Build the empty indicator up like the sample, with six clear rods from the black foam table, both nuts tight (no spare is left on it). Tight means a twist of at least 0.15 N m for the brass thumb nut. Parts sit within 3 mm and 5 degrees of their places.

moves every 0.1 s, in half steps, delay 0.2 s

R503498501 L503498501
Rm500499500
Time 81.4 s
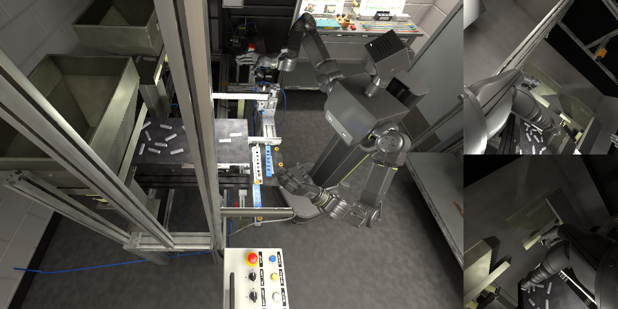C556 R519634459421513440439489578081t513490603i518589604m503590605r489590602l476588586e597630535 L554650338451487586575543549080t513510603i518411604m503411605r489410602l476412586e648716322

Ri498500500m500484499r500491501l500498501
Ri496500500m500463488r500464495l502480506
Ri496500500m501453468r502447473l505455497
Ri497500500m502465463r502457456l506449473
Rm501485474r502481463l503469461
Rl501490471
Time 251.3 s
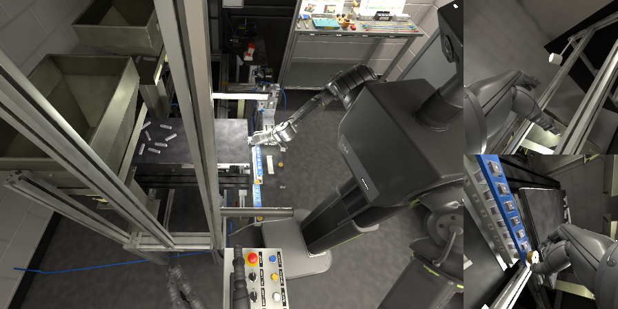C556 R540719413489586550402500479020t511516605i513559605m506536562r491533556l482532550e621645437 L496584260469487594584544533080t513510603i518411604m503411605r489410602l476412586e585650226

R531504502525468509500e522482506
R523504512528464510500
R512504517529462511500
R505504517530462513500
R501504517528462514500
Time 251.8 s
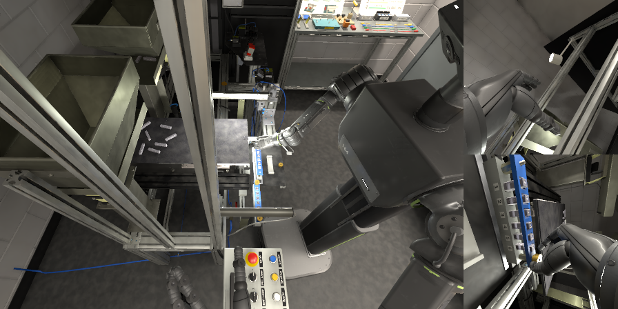C556 R543720414473576559409500458016t512519604i513559605m506536562r491533556l482532550e624643437 L496584260469487594584543533080t513510603i518411604m503411605r489410602l476412586e585650226

R500504515526464515500
R500504511518474512500
R502502506
R503500501503494503500
hold
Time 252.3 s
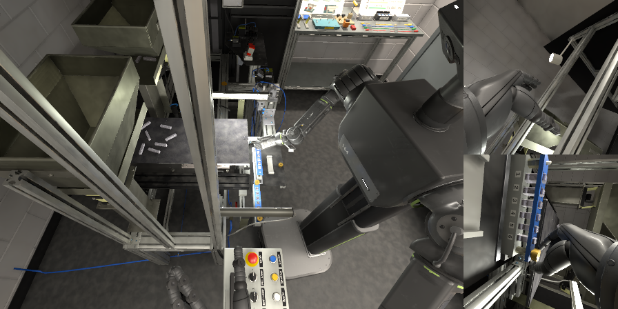C556 R542720416455564562419500442016t512519604i513559605m506536562r491533556l482532550e626642437 L496584260469487594584543533080t513510603i518411604m503411605r489410602l476412586e585650226

hold
hold
hold
hold
R500498500
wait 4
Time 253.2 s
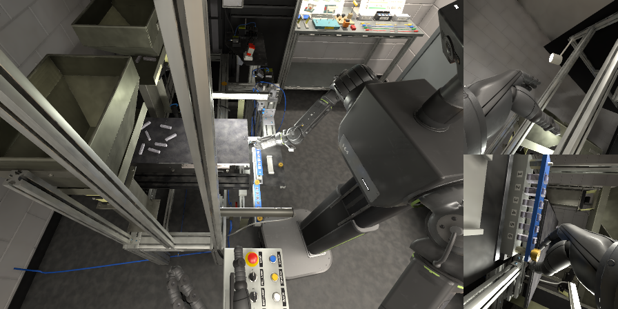C556 R542720416455564562419500441016t512519604i513559605m506536562r491533556l482532550e625642437 L496584260469487594584543533080t513510603i518411604m503411605r489410602l476412586e585650226

Rt500505500i500496500
hold
Rt500505500i500496500
Rt500504500i500496500
Rt500499500i500498500
Rt501512497i502489497m500500499r500500499l500501499
Rt503525490i504477490m500500497r500500497l501500498
Rt504533484i506469484l501500498
R502500499500508500500m500500497r500500497l501500498
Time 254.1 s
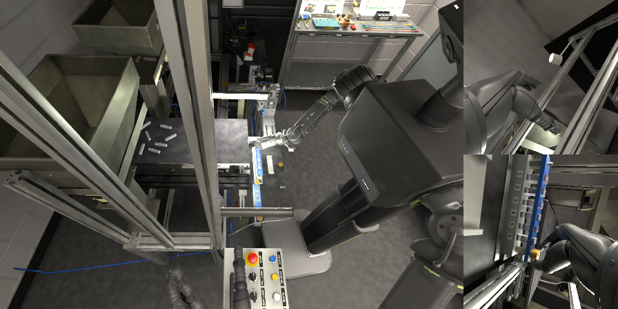C556 R542720416455564562419500441008t512525604i513554605m506536561r491533555l482533549e625642437 L496584260469487594584543533080t513510603i518411604m503411605r489410602l476412586e585650226

R499500498500524500500t505533484m500500497l501500498
R498500496500538500500t505532484i506470484r500500498l500500498
R498500496500548500500m500500497r500500498l500500498
R497498497500552500500
R497500497500552500500i506470485m500500497r500500498l500501498
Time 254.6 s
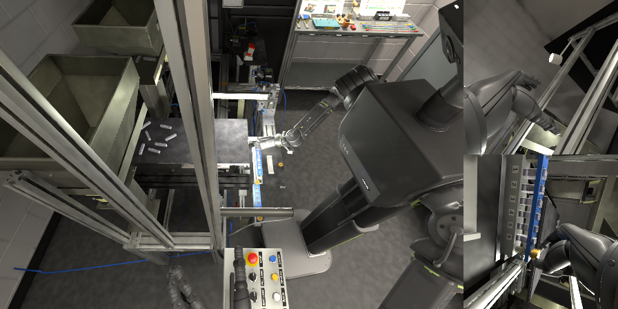C556 R542720416468564570409500458007t511526604i513553604m506536556r492533551l482533546e627647433 L496584260469487594584543533080t513510603i518411604m503411605r489410602l476412586e585650226

R497498499500552500500e496556436
R497500499500552500500
R497498499500552500500t507533483m500501499r500501498l500501499
R496498500500552500500e491558413
R497498497500552500500e496560390
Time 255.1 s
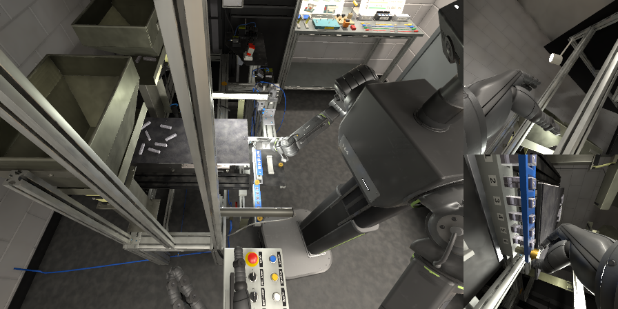C556 R541720417494564577400500492006t511526604i513553604m506537553r492534548l482534544e627658420 L496584260469487594584543533080t513510603i518411604m503411605r489410602l476412586e585650226

R495498493500552500500e493560377
R495498493500552500500e481554386
R495498493500552500500r500501499l500501499e467546399
R495498493500544500500e466536417
Re475522443
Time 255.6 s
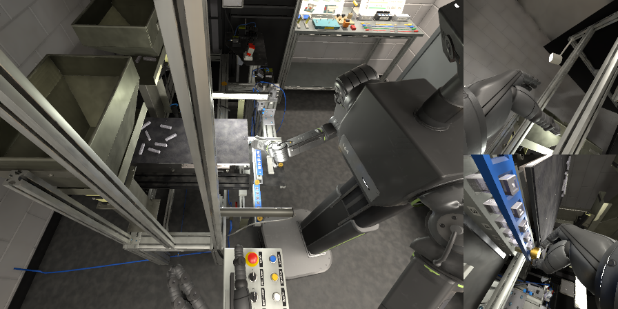C556 R541720417518564574403500524006t510526604i513552604m506537553r492534547l482535543e625668400 L496584260469487594584543533080t513510603i518411604m503411605r489410602l476412586e585650226

hold
Rt510533483i506472485r500501500
R501496493502502499500
hold
hold
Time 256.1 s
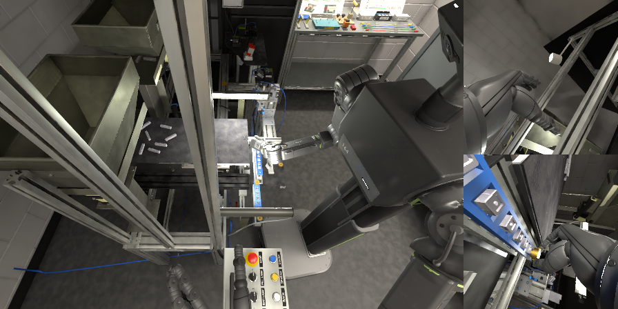C556 R541720417527564572407500536006t509526604i513552604m506537553r492536547l481536543e622671393 L496584261469487594584544533080t513510603i518411604m503411605r489410602l476412586e585650226

R501498497500500500500
hold
Rt511533483i506472486
hold
Rt510529486i505476489
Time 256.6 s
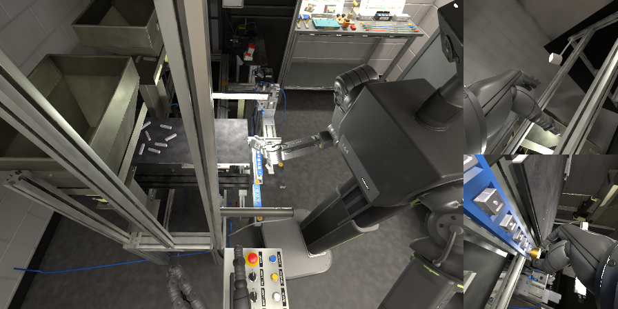C556 R541720417527564572407500536006t510526604i513552604m506537553r492536547l481536543e622671393 L496584260469487594584543533080t513510603i518411604m503411605r489410602l476412586e585650226

Rt504513496i502489497
Rt499500500i500501500
Rt500499500
Rt500499500i500501500
Rt501499500i500501500
Rt501496500i500503500
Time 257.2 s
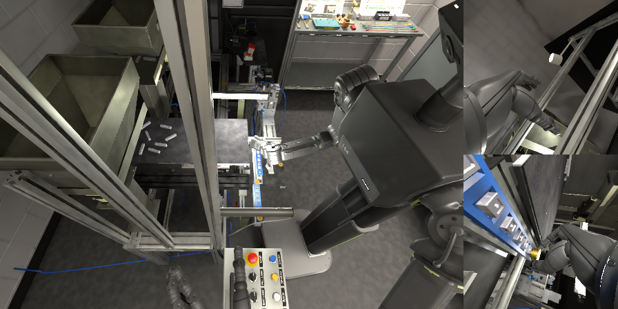C556 R541720416527564572407500536010t509523604i513555605m506537553r492536547l481536543e622671393 L496584260469487594584543533080t513510603i518411604m503411605r489410602l476412586e585650226

Rt502493500i500507500m500499504r500498502l500499501
Rt502495500m500499506r500498505l500499503
Rt502498500i500503501m500499506r500499504l500499504
Ri500499500m499500505r500500503l500499503
Ri500498500r500500502l501499504
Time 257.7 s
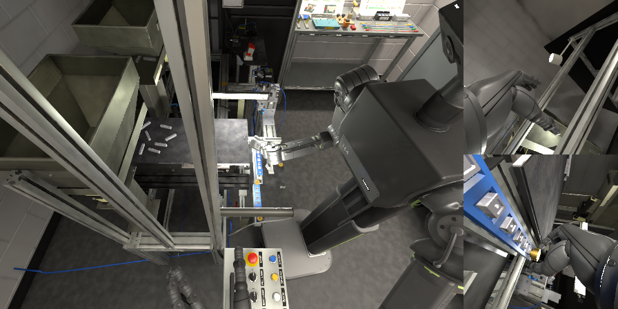C556 R541720416527564572407500536019t512517604i513562605m506536559r492534551l481534545e622671393 L496584260469487594584543533080t513510603i518411604m503411605r489410602l476412586e585650226

Ri500499500r500500504
Rm500500501r500500502l500500501
Rr500500502l500500501
hold
R503500501
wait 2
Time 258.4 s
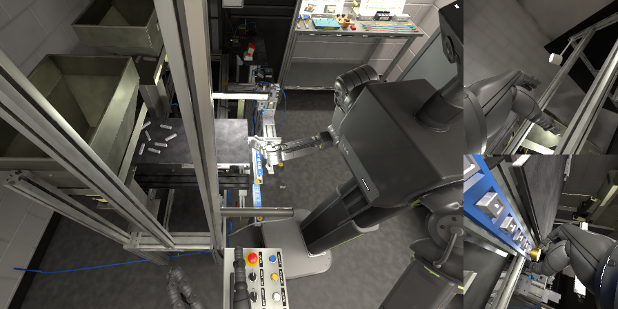C556 R542720417527564572407500536018t512518604i513561605m505536562r492534555l482533549e622671393 L496584260469487594584543533080t513510603i518411604m503411605r489410602l476412586e585650226

hold
R503500503
hold
hold
R501500502
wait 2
R502488499t501498500i500502500
R506476498e512498486
R518466490496494500500t500498500
R533466481492486501500
R553472466486476502500
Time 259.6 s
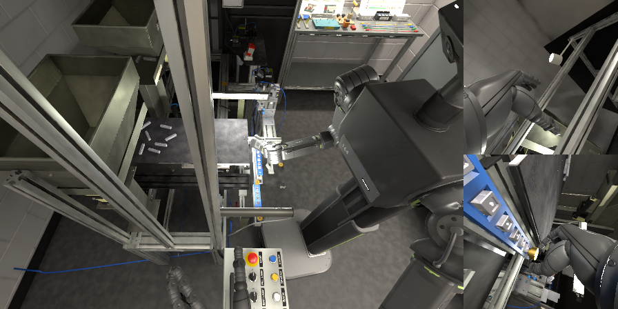C556 R542717416526565572406500534021t513516604i513563605m505536562r492534555l482533549e624670392 L496584260469487594584543533080t513510603i518411604m503411605r489410602l476412586e585650226

R570482455479470502500
R580492448475464502500e596432546
R585500444473460503500e586420572
R587508443473458503500e571414589
R588514442473458503500e558410588
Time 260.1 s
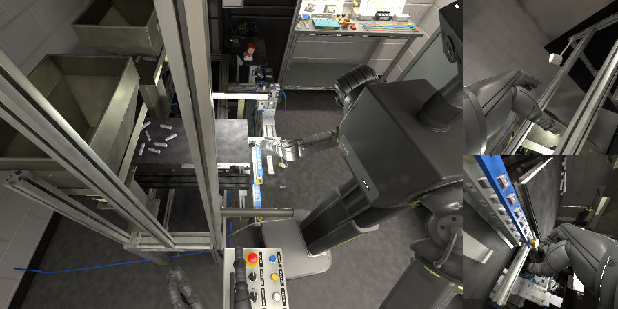C556 R554714407512574567401502515021t513516604i513563605m505536562r492534555l482533549e641660399 L496584260469487594584544533080t513510603i518411604m503411605r489410602l476412586e585650226

R585524444472462501500
R580532448474464500500
R564546457478470501500
R549558468483478501500
R529562481489486500500
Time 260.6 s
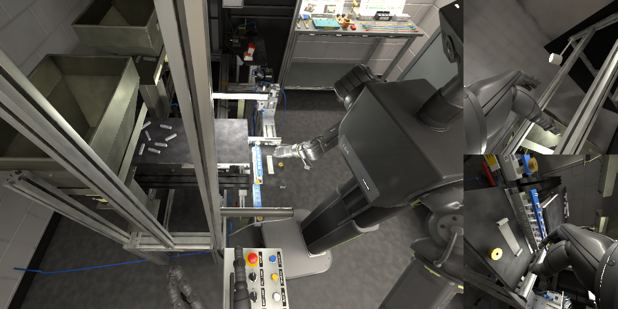C556 R570720396494585553401501487021t513515604i513563605m505536562r492534555l482533549e650645411 L496584260469487594584544533080t513510603i518411604m503411605r489410602l476412586e585650226

R516558491
R506544498
R503530501
R501516502
hold
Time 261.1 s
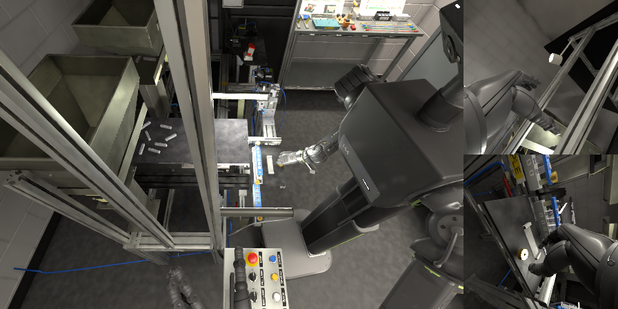C556 R573730394492586550401500483021t513515604i513563605m505536562r492534555l482533549e650646410 L496584260469487594584543533080t513510603i518411604m503411605r489410602l476412586e585650226

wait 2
R503500501
hold
R503506501
R501514502
R499524503
R499532503e488516497
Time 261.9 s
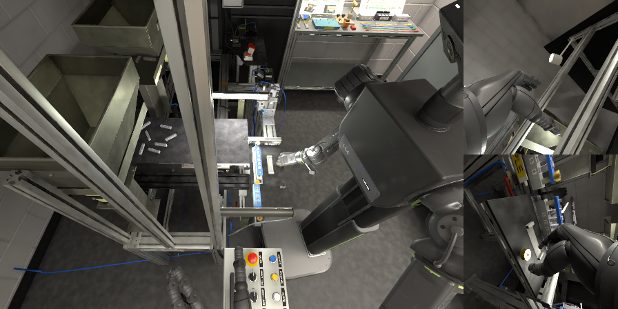C556 R573731394492586550402500483021t513515604i513563605m505536562r492534555l482533549e649647410 L496584260469487594584543533080t513510603i518411604m503411605r489410602l476412586e585650226

R499532503e488516497
R501528502e489514496
R501520502t500505500i500495500e494510496
Re497506497
R500506500t500505500i500495500
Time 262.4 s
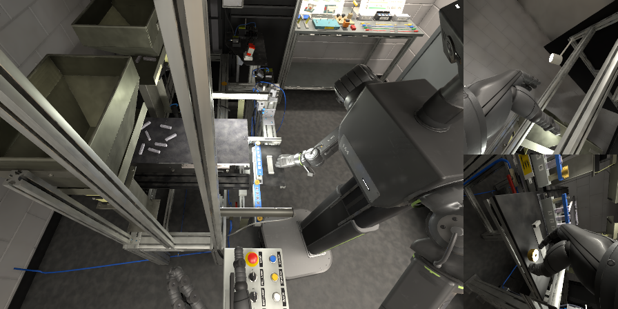C556 R572737394492586550402500483020t513516604i513562605m505536562r492534555l482533549e647650409 L496584260469487594584543533080t513510603i518411604m503411605r489410602l476412586e585650226

Rt500504500i500495500
Rt500504500i500495500
Rt500504500i500495500
Rt500504500i500495500
Rt500503499i500496499
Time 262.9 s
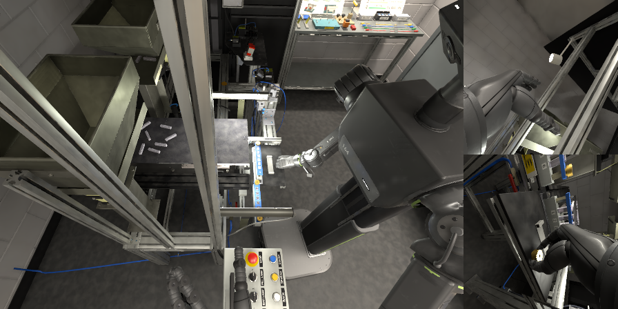C556 R572738394492586550402500483011t513522605i513555606m505536562r492534555l482533549e647650408 L496584260469487594584543533080t513510603i518411604m503411605r489410602l476412586e585650226

R503498501t501507498i501492497m500500498r500500498l500500499
R503490501t501509498i502491497m500500497l501500498
R503478501t500510497i501491497r500500497
R501458502m500500497l501500498
R497442499r500500498l500500498
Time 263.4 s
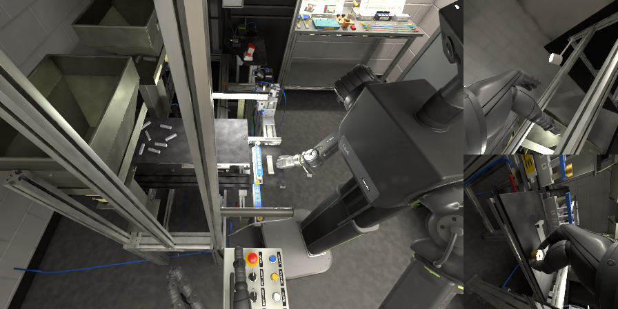C556 R572737394492586550401500483009t513523604i513553605m505536560r492534553l482533548e647650409 L496584260469487594584543533080t513510603i518411604m503411605r489410602l476412586e585650226

R488424492500494500500t501509498m500500497r500500498l500500498
R473412483501486502500e500474539
R452414469501476502500m500500497r500500498l500500498e478488549
R432424458501468502500
R417444449500462500500t500509498m500500498r500501498l500501498
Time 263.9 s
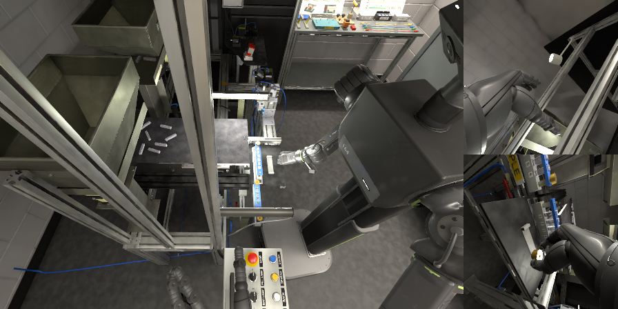C556 R569722392489586549403500477009t513524604i513553605m505536556r492534550l482533545e648645414 L496584260469487594584543533080t513510603i518411604m503411605r489410602l476412586e585650226

R411460445498458501500
R413474446498458501500
R419486448498460501500m500501499r499501499l500501499
R428494455500464500500
R440500461500470500500
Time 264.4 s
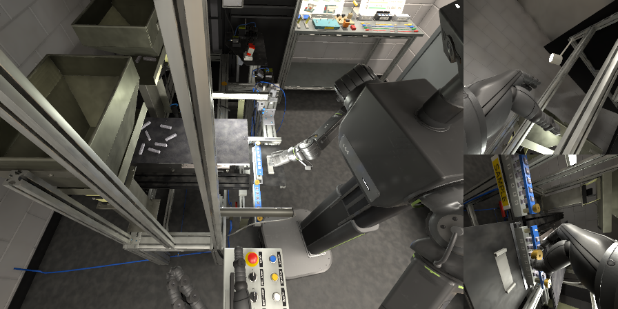C556 R552714381476586544412500452009t513524604i513553605m505537553r492535548l482535543e634652422 L496584260469487594584543533080t513510603i518411604m503411605r489410602l476412586e585650226

R455508471500478500500
R468516481498484501500
R482518488
R491516495
R499510498
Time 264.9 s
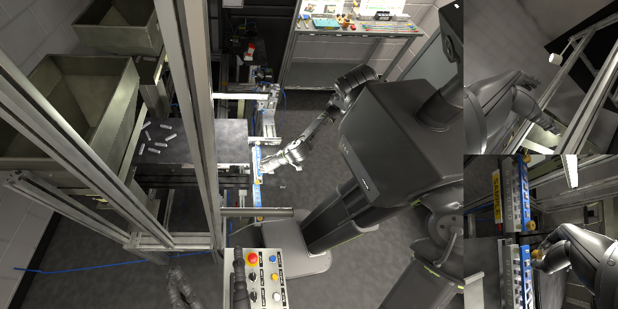C556 R542716375470586540420500440009t513524604i513553605m505537553r491535547l482535543e623656424 L496584260469487594584543533080t513510603i518411604m503411605r489410602l476412586e585650226

hold
hold
hold
hold
Re479496518
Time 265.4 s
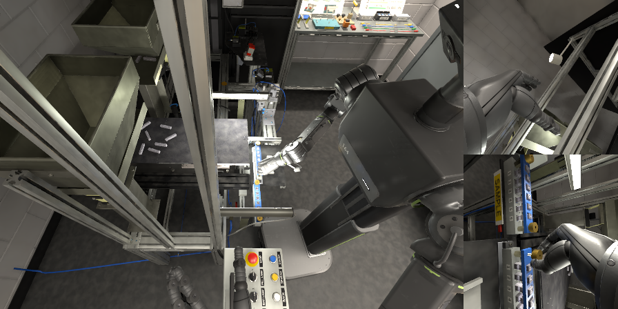C556 R542717374469586539421500439009t513524604i513553605m505537553r491535547l482535543e623657424 L496584260469487594584543533080t513510603i518411604m503411605r489410602l476412586e585650226

Re451490538
Re425484554
Re410478559
Re404474555
Re416476543
hold
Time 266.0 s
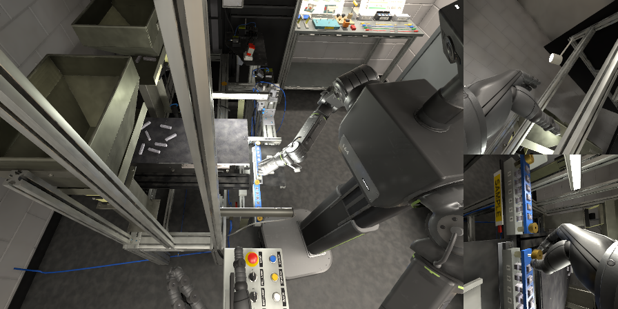C556 R542717374469586540421499439009t513524604i513553605m505537553r491535547l482535543e610654432 L496584260469487594584543533080t513510603i518411604m503411605r489410602l476412586e585650226

hold
hold
hold
hold
hold
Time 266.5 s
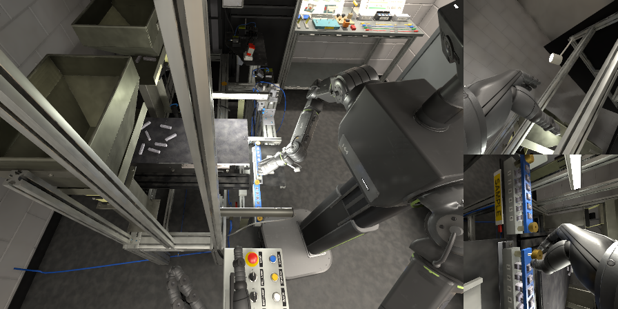C556 R542717374469586540421500439009t513524604i513553605m505537553r491535547l482535543e603652436 L496584260469487594584543533080t513510603i518411604m503411605r489410602l476412586e585650226

R500500500
R500502500501500497500
R499504498
R499508498
R500510500499500498500
R503510501
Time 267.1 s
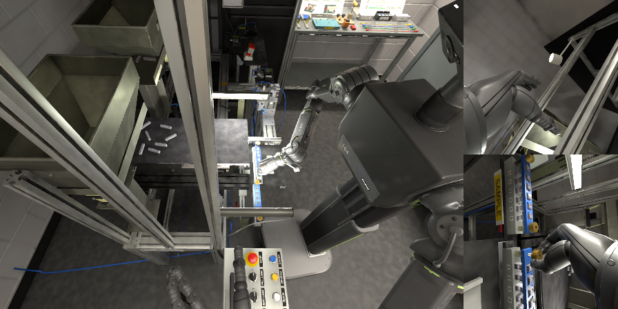C556 R541718374470587540421501439009t513524604i513553605m505537553r491535547l482535543e603653435 L496584260469487594584543533080t513510603i518411604m503411605r489410602l476412586e585650226

R503510501
hold
hold
hold
R500500500500512500500
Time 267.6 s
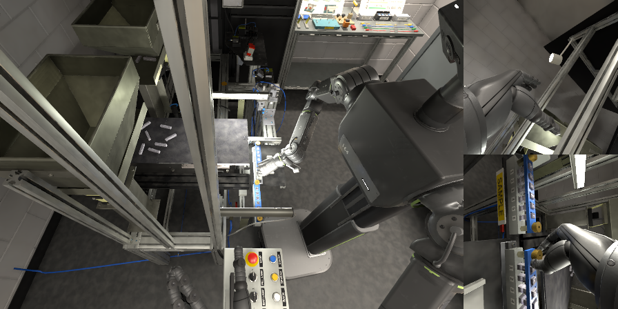C556 R541720374470587540421501439009t513524604i513553605m505537553r491535547l482535543e603653435 L496584260469487594584543533080t513510603i518411604m503411605r489410602l476412586e585650226

R500500500500526500500
R500500500500538500500
R497500499500544500500
R497500499501544502500e531542441
R498500501501542502500t500507498i501493498r500501499e538540436
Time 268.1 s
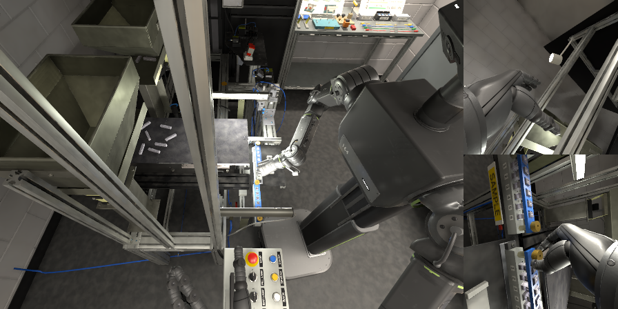C556 R541720374479587544411501455009t512523604i513553605m505537553r491535547l482535543e606657430 L496584260469487594584543533080t513510603i518411604m503411605r489410602l476412586e585650226

R500500500501530502500t500503500i500498500r500501500
R501500502500518500500t501500500i500501500r500499500
Rt501499500i500502500r500499500
Rt501499500i500502500
Rt501498500i500503500
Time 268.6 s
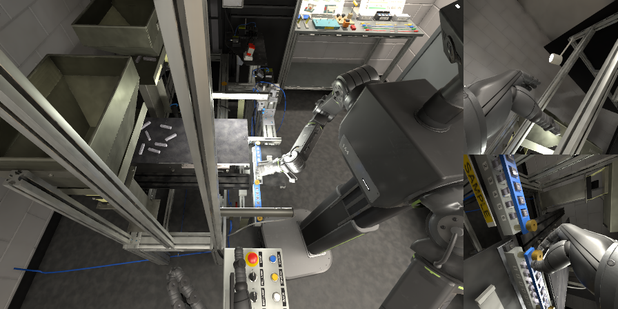C556 R541720374486587547404501471012t511522605i513555605m505537553r492535547l482535543e611662421 L496584260469487594584543533080t513510603i518411604m503411605r489410602l476412586e585650226

Rt501497500i500503500
Rt500498500m500500501r500500501l500500501
Ri500502500m500499505r500500503l500499503
Rm500500505r500499503l501497503
R502498499500498500500i500501500m500500505r500499505l500499503
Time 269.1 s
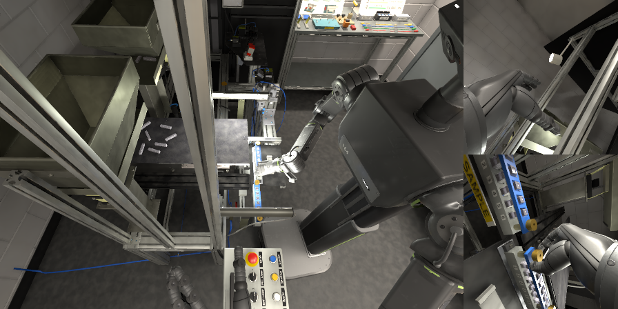C556 R541720374486587547404501471016t512519605i513559605m505537556r492535549l482534544e611663421 L496584260469487594584543533080t513510603i518411604m503411605r489410602l476412586e585650226

R507498495501486502500m500500505
R512496488501472502500t501500500r500500503l500500501
R517498484501462502500m500500502r500500502l500500501
R521498484501458502500m500500501r500500502l500500501
R531500495501456502500m500500501l500500501
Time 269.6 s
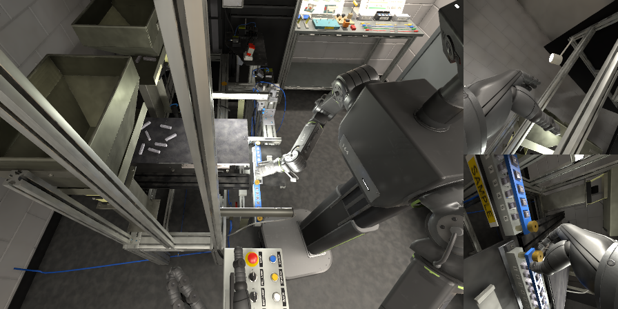C556 R542720373480587546408500460016t513519605i513559605m505536561r492534554l482533547e610661424 L496584260469487594584543533080t513510603i518411604m503411605r489410602l476412586e585650226

R537500510500458500500r500500501l500500501
R518500523500468500500l500500501
R490500533l501500501
R473500544l501499502
R467500549l500500501
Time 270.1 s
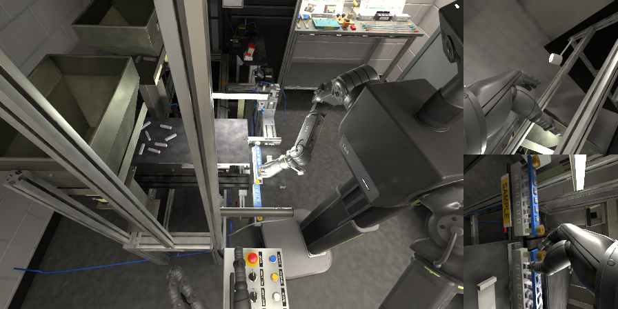C556 R546720374469586540421500439017t513519605i513560605m505536562r492534555l482533549e608653434 L496584260469487594584544533080t513510603i518411604m503411605r489410602l476412586e585650226

R455502526l500500501
R449500494i500494500
R471498467i500498500
R505498456
R526498450
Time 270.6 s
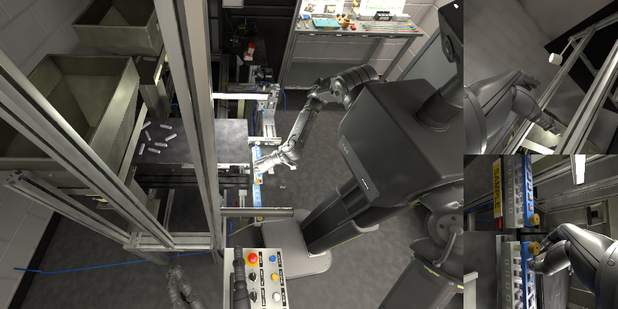C556 R537720377469586540421500438021t512514605i513559605m505536562r492534555l482533550e604653435 L496584261469487594584544533080t513510603i518411604m503411605r489410602l476412586e585650226

R535500450t500505499
R552498480e526500495
R565496514t503509499e529474522
R538498538t502504500
R500498546t501500500
